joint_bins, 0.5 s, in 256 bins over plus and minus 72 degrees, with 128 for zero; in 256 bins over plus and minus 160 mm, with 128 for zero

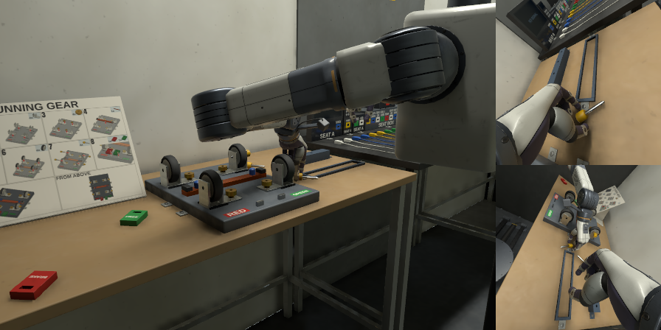R joints 127 89 -121 125 111 -61 -30, 399 -292 992, 0 0 -100, 47 88 0, 15, tips 15 25 124, 15 68 125, 7 43 74, -10 40 66, -21 39 60. L joints 75 21 -93 99 65 -48 16, 488 -85 838, 0 0 -100, -38 92 0, 20, tips 15 -22 124, 15 -71 125, 6 -44 75, -10 -40 66, -21 -39 59. Torso joints 656. Base. Camera -167 830 1164, 66 -70 -25, -73 -68 -2

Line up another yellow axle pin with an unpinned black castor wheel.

128 128 128 128 128 128 128 41 128 128 128 128 128 128 128 128 128 128 128 128 128 128 128 128 128 128 128 128 128 128 20 128 124 128 128 133 128 128 128 128 128 128 128 128 128 128 128 128 128 128
